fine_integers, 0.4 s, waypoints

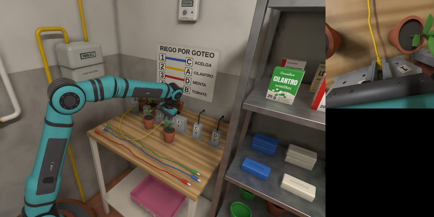R 788 -130 52, -7 26 -96, -6 96 26, 14. Camera 23 -747 654, 69 56 -46, 64 -77 2
78803,-12970,5222,1102,-30560,-4052,1370

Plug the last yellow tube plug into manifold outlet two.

79595,-12916,5248,1098,-30705,-4047,27
